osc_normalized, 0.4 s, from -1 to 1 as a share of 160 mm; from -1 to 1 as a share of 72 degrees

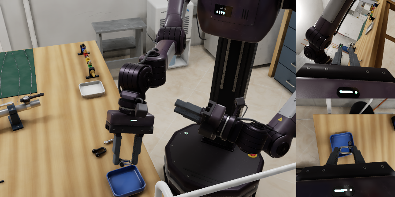R 776 -79 70, 46 10 -88, 65 -71 26, 39. L 583 -15 128, -2 -99 14, -32 -12 -94, 20. Camera 1267 219 665, -73 -36 -58, -44 90 1

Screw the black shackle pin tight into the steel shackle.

[-0.002, -0.014, -0.003, 0.000, 0.000, 0.000, 0.99, 0.012, -0.013, -0.002, 0.000, 0.000, 0.000, 0.63]
